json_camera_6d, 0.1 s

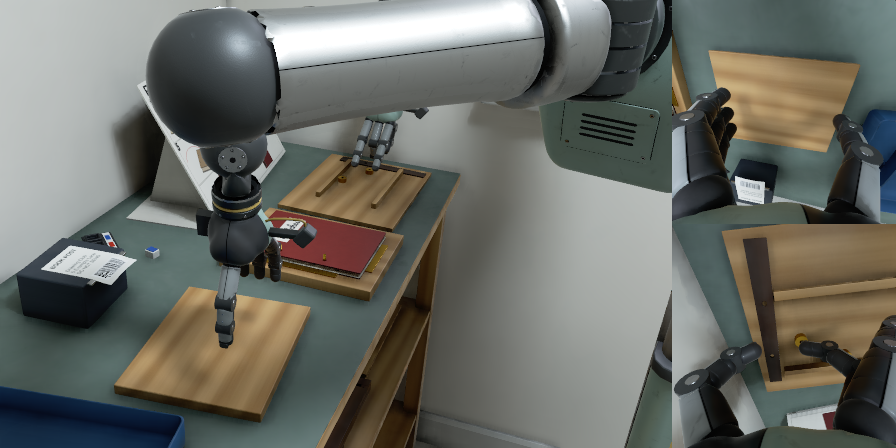R 98 -149 1628, -7 91 41, -37 36 -86, 39, tips 0 -34 131, 23 103 129, 0 24 131, -23 102 129. L -122 100 976, -2 82 57, -23 55 -80, 118, tips 0 69 145, 23 -67 147, 0 -67 147, -23 -67 147. Base. Camera 654, 5 -89 -46
{"right": {"position": [0.098, -0.149, 1.628], "rotation": [0.925, 0.209, -0.317, -0.374, 0.355, -0.857], "gripper": 0.039, "thumb": [0.000, -0.034, 0.131], "index": [0.023, 0.103, 0.129], "middle": [0.000, 0.024, 0.131], "ring": [-0.023, 0.102, 0.129]}, "left": {"position": [-0.122, 0.100, 0.976], "rotation": [0.973, 0.149, -0.175, -0.229, 0.553, -0.801], "gripper": 0.118, "thumb": [0.000, 0.069, 0.145], "index": [0.023, -0.067, 0.147], "middle": [0.000, -0.067, 0.147], "ring": [-0.023, -0.067, 0.147]}, "base": [0.000, 0.000, 0.000]}

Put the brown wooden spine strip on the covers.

{"right": {"position": [0.100, -0.150, 1.629], "rotation": [0.924, 0.209, -0.320, -0.377, 0.357, -0.855], "gripper": 0.032, "thumb": [0.000, -0.027, 0.129], "index": [0.023, 0.103, 0.129], "middle": [0.000, 0.023, 0.130], "ring": [-0.023, 0.103, 0.128]}, "left": {"position": [-0.122, 0.100, 0.976], "rotation": [0.973, 0.149, -0.175, -0.229, 0.554, -0.801], "gripper": 0.118, "thumb": [0.000, 0.069, 0.145], "index": [0.023, -0.067, 0.146], "middle": [0.000, -0.067, 0.147], "ring": [-0.023, -0.067, 0.147]}, "base": [0.000, 0.000, 0.000]}
